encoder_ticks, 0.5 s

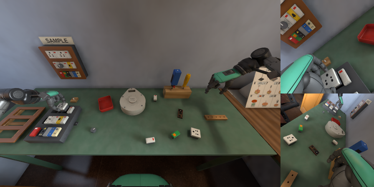R joints 76 59 -60 55 110 -95 -88, 522 -421 171, -2 -2 -100, 9 100 -2, 43, tips 15 7 125, 15 87 125, 7 44 74, -10 40 66, -22 39 59. L joints 3 52 15 99 56 -67 -2, 487 475 93, 0 -2 -100, -100 0 0, 26, tips 15 -18 124, 14 -72 125, 7 -45 63, -10 -42 56, -22 -42 51. Torso joints 259. Base. Head 0 38. Camera 133 0 536, 72 0 -70, 0 -100 0
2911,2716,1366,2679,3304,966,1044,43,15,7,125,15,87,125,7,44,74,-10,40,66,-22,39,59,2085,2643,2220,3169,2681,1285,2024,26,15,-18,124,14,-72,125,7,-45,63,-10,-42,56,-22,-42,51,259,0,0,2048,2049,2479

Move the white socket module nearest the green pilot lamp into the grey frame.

2911,2716,1366,2679,3304,966,1044,43,15,7,125,15,87,125,7,44,73,-10,41,65,-21,39,59,2074,2629,2215,3160,2672,1311,2012,11,16,-40,119,18,-50,119,7,-44,63,-10,-42,56,-21,-42,51,259,0,0,2048,2048,2479
